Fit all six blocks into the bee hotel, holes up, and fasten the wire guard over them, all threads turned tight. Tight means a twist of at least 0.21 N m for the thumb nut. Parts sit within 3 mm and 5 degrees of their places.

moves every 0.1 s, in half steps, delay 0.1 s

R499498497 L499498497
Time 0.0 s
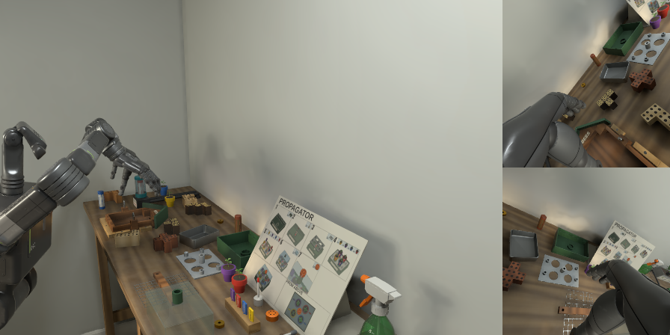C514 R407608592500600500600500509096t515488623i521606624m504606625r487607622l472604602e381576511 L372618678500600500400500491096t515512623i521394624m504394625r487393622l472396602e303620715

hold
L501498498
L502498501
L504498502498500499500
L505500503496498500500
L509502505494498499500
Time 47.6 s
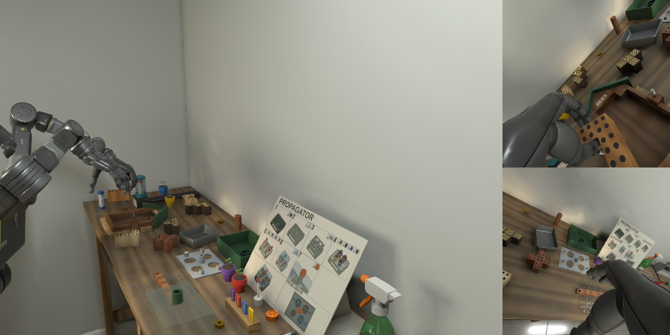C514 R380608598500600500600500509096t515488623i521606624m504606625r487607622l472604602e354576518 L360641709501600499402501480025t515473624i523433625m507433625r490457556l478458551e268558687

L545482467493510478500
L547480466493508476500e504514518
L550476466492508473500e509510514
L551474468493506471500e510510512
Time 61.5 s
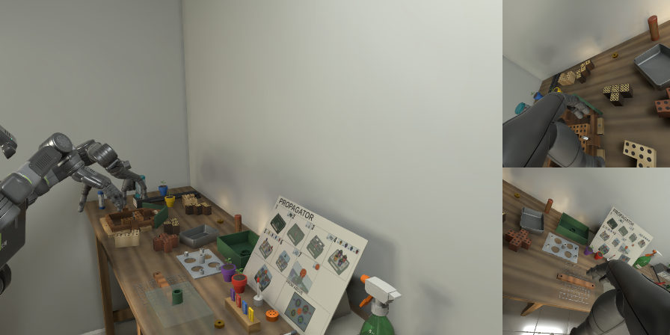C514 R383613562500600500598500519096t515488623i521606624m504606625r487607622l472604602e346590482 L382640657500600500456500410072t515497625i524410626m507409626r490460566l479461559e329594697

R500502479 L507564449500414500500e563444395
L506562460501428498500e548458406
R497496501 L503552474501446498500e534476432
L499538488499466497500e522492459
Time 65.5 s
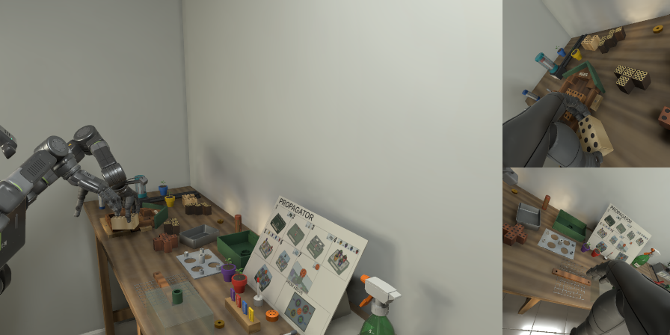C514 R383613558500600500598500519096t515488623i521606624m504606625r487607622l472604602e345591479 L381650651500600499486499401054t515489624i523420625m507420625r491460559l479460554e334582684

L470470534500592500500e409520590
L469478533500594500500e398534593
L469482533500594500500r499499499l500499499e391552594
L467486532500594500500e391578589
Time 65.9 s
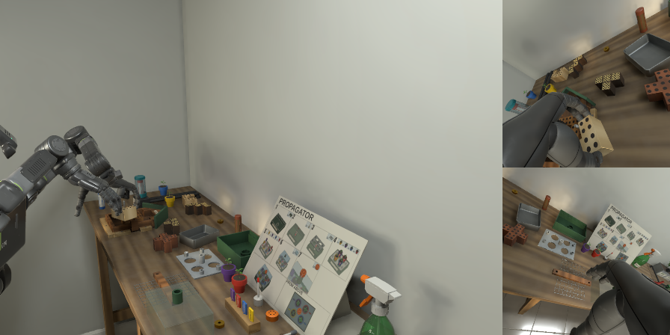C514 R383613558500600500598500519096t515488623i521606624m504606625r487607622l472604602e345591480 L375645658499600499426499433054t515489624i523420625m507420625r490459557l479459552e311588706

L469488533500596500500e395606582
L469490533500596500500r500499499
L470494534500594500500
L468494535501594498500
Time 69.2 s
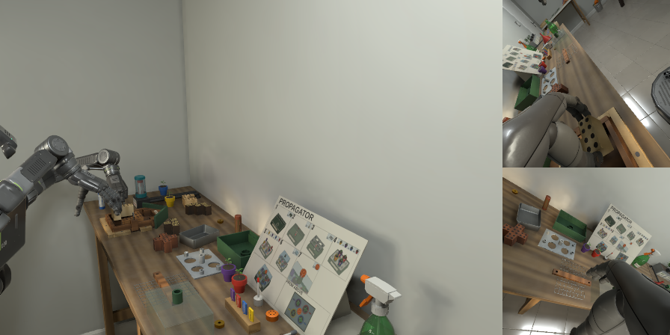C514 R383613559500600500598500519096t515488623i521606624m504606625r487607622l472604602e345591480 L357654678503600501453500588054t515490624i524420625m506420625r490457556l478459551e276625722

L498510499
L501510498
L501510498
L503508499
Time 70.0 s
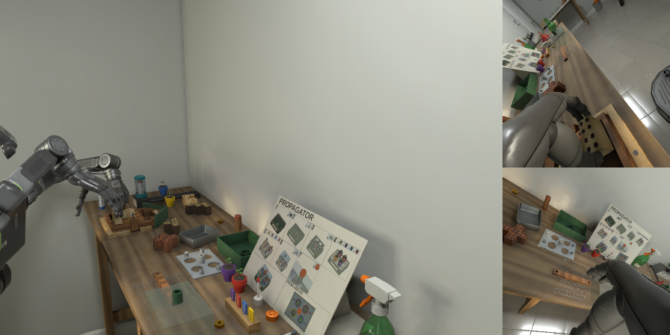C514 R383613559500600500598500519096t515488623i521606624m504606625r487607622l472604602e345591480 L357658679503600501453500588054t515490624i524420625m506420625r490457556l478459551e275626722

L497510496
L497510496
L499510497
L499508497
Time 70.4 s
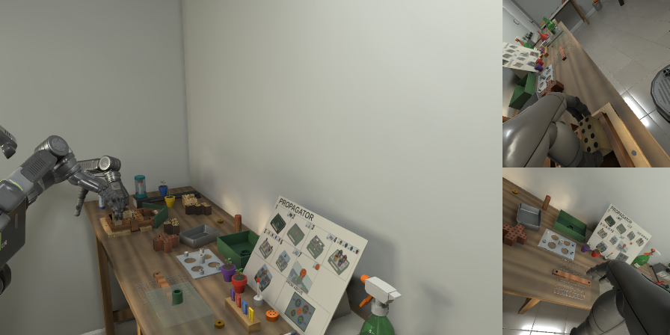C514 R383613559500600500598500519096t515488623i521606624m504606625r487607622l472604602e345591480 L357661678503600501453500588054t515490624i524420625m506420625r490457556l478459551e275626722

L499508497t499487499i500505500
L497510496
L497510496
L497510496
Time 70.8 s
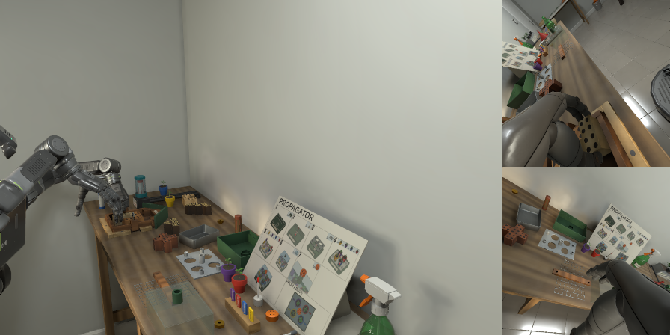C514 R383613559500600500598500519096t515488623i521606624m504606625r487607622l472604602e345591480 L357663678503600501453500588054t515490624i524420625m506420625r490457556l478459551e275626722

L499510497
L499510497
hold
hold
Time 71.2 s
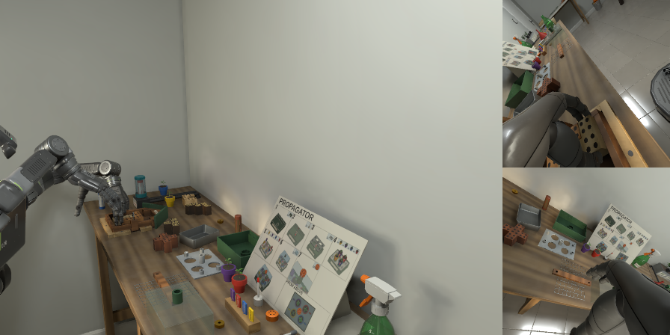C514 R383613559500600500598500519096t515488623i521606624m504606625r487607622l472604602e345591480 L357666678503600501453500588054t515490624i524420625m506420625r490457556l478459551e274627722

hold
Lt500493500i500503500m500504499
L498496499t500499500i500501500m500501500
Lt500501500i500499500m500499500
Lt500501500i500498500m500498500
Lt500501500i500497500m500498500
Lt500502500i500497500m500497500
Lt500505500i500493500m500493500r500501502l500501502
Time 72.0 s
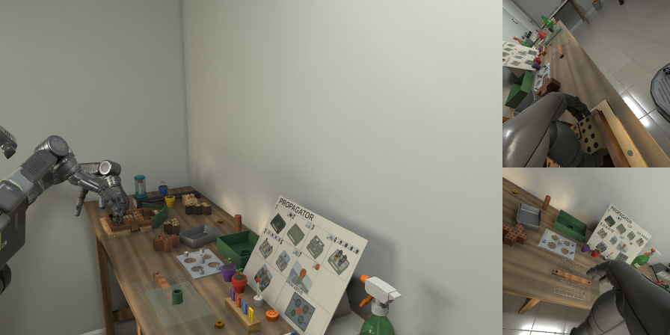C514 R383613559500600500598500519096t515488623i521606624m504606625r487607622l472604602e345591480 L357666678503600501453500588060t514492624i524417625m506417625r490457556l478459551e274627722

Lt500503500m500494500r500502506l500501503
Lr500501505l501503504
L499492497i500499500r500501503l501501505
L499480497r500500502
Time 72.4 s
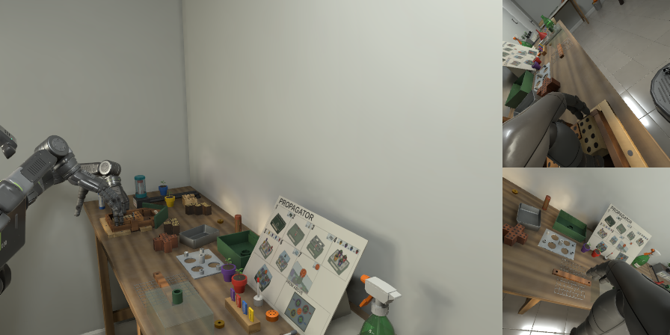C514 R383613559500600500598500519096t515488623i521606624m504606625r487607622l472604602e345591480 L357665678503600501453500588069t514495624i524411625m506412625r490459561l479461556e274627722

L499462497t501500500r500500502l500500503
L499444497r500500502
L499434497r500500502l500500502
L499434497r500500502
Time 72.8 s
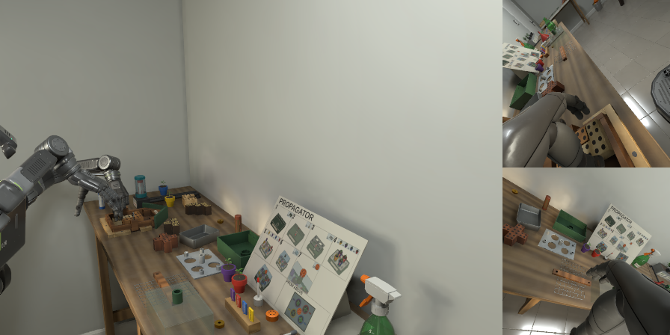C514 R383613559500600500598500519096t515488623i521606624m504606625r487607622l472604602e345591480 L357656678503600501453500588069t515495624i524411625m506411625r490459564l479461559e276625722

L499446497r500500502
L499460497
L498476499r500501501
hold
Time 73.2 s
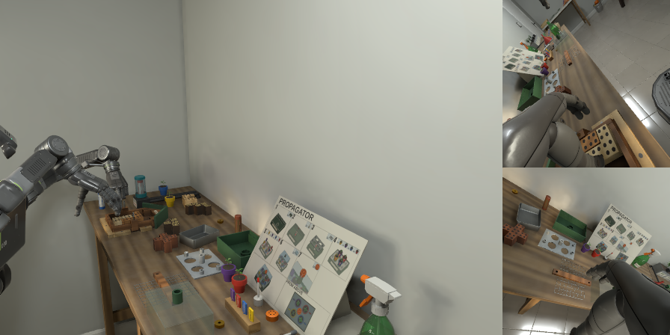C514 R383613559500600500598500519096t515488623i521606624m504606625r487607622l472604602e345591480 L357648678503600501453500588069t515495624i524411625m506411625r490459566l479461560e277623722

hold
L499498497
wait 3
B504502500
B515506500
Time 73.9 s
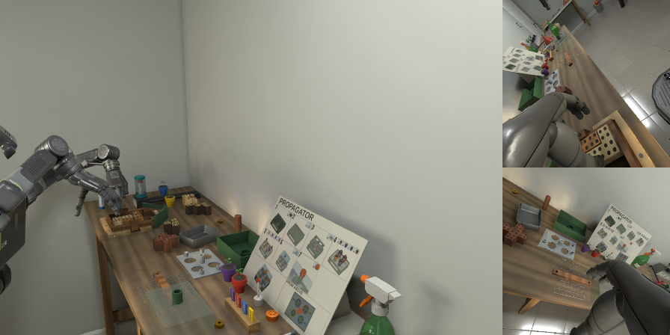C514 R383613559500600500598500519096t515488623i521606624m504606625r487607622l472604602e345591480 L357648678503600501453500588069t515495624i524411625m506411625r490460566l479461560e278623723

B530512500
B543518500
B551521500
B550521500
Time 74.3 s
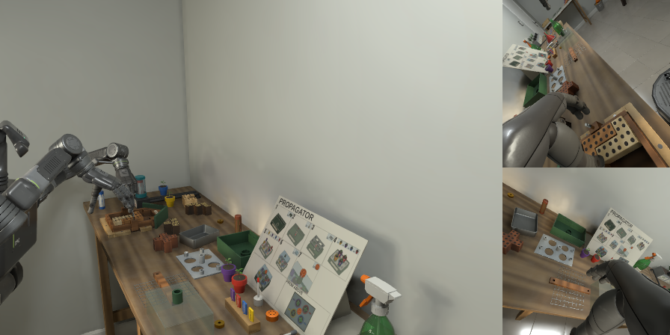C514 R398613566500600500598500519096t515488623i521606624m504606625r487607622l472604602e360591488 L372648685503600501453500588069t515495624i524411625m506411625r490460566l479461560e293623730

B542517500
B529512500
hold
hold
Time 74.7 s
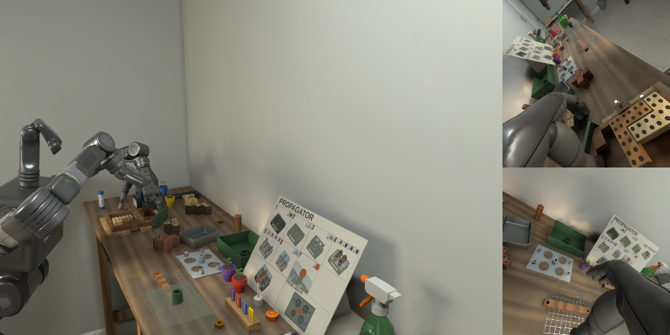C514 R412613574500600500598500519096t515488623i521606624m504606625r487607622l472604602e372591494 L386649693503600501453500588069t515495624i524411625m506411625r490460566l479461560e305624737

hold
hold
hold
hold
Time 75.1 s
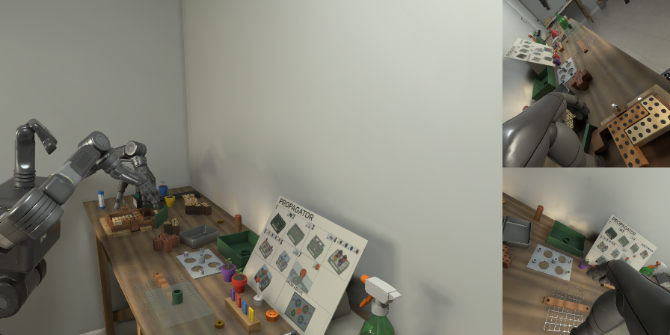C514 R410613572500600500598500519096t515488623i521606624m504606625r487607622l472604602e372591494 L384648692503600501453500588069t515495624i524411625m506411625r490460566l479461560e305623736

hold
hold
hold
hold
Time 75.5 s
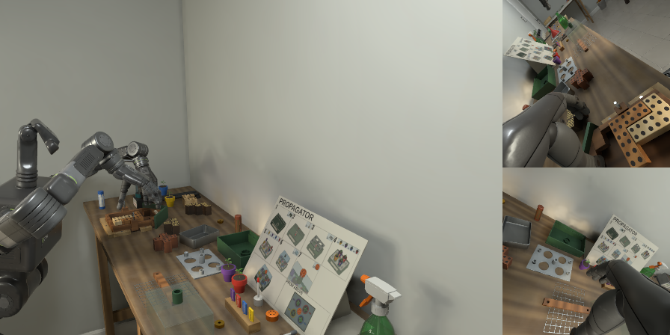C514 R411613573500600500598500519096t515488623i521606624m504606625r487607622l472604602e372591494 L384648692503600501453500588069t515495624i524411625m506411625r490460566l479461560e305623736

hold
L508498493500486500500t500503500i500497500m500497500
L518500487500470500500t500508500i500492500m500491500
L531500480500446500500t500513500i500490501m500486500
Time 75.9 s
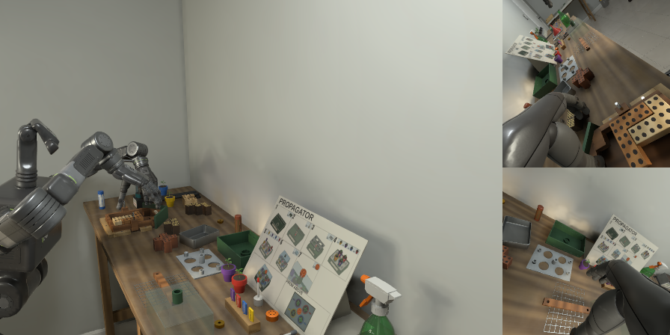C514 R411613573500600500598500519096t515488623i521606624m504606625r487607622l472604602e372591494 L385648691503600501448500585072t515497624i524409625m506410625r490460566l479461560e305623736

L539500478500426500500t500513499i500489500m500486500
L542500477500412500500i500492499
L539500478500406500500
L536500479500404500500
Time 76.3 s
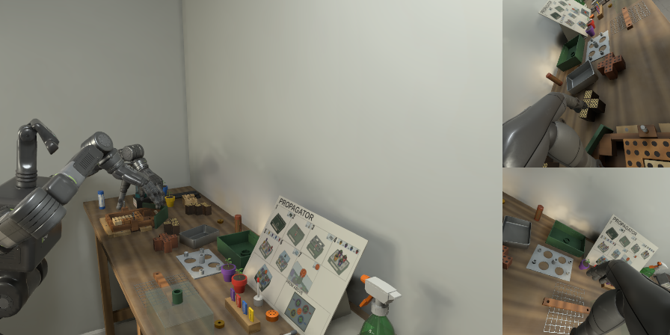C514 R410613573500600500598500519096t515488623i521606624m504606625r487607622l472604602e372591494 L394649687501600503410500544096t515511623i524396625m506394625r490460566l479461560e308621736

L535500478498402499500
L534500479499404497500e570450488
L535500480499404497500e589438477
L535498482501404498500e601432468
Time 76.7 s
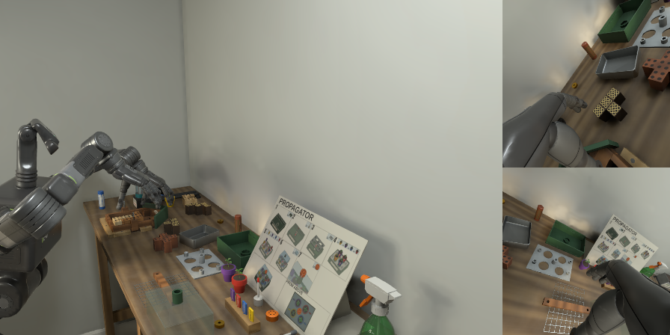C514 R411613573500600500598500519096t515488623i521606624m504606625r487607622l472604602e372591494 L400650684500600502402500482096t515511623i524395624m506394625r490460566l479461560e321612734

L533500481498404499500e608432456
L533500481498404499500
L533500481499402497500
L534502479501404498500e610450423
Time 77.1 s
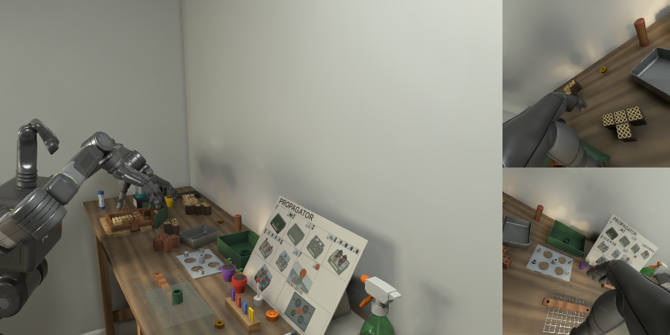C514 R411613573500600500598500519096t515488623i521606624m504606625r487607622l472604602e372591494 L407650680499600500433500426096t515511623i524395624m506394625r490460566l479461560e342601724

L534506479501406498500e592436413
L535506480501404498500e581436407
L535508482501406498500e573448405
L532514483499416497500e563474420
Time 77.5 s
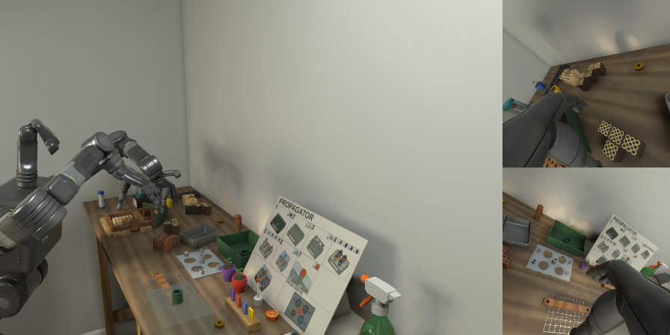C514 R411613572500600500598500519096t515488623i521606624m504606625r487607622l472604602e372591494 L414652677499600500489500401096t515511623i524395624m506394625r490460566l479461560e359590707

L526522485499428497500e556496434
L516522491501448498500e539512462
L507518495500466500500
L500510500500484500500
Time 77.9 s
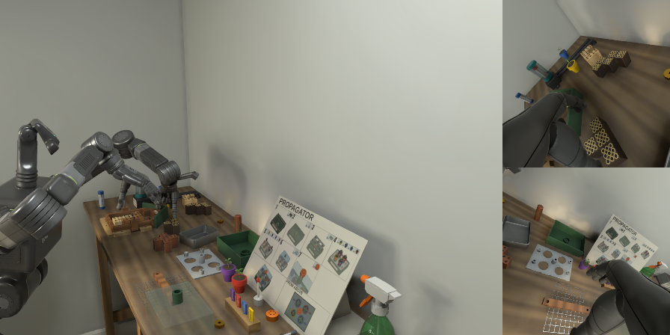C514 R411613572500600500598500519096t515488623i521606624m504606625r487607622l472604602e372591494 L418656674500600501526501403096t515511623i524395624m506394625r490460566l479461560e366589699

hold
hold
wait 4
L497500501
hold
